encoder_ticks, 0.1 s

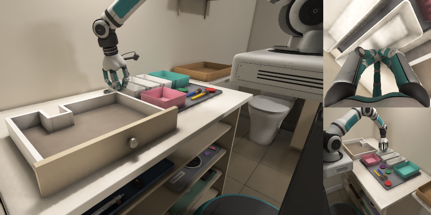R joints -22 56 72 -15 58 -57, 668 188 859, -1 -24 -97, 3 97 -24, 21, tips 0 -16 147, 16 -5 147, 11 16 146, -11 16 146, -16 -5 147. Torso joints 694. Base. Camera -16 703 1103, 59 -71 -38, -76 -65 4
1797,2687,2870,1879,2710,1396,21,0,-16,147,16,-5,147,11,16,146,-11,16,146,-16,-5,147,694,0,0,2048

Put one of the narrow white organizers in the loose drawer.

1797,2686,2870,1879,2710,1396,12,0,-11,147,10,-3,146,8,12,146,-8,12,146,-11,-3,146,694,0,0,2048
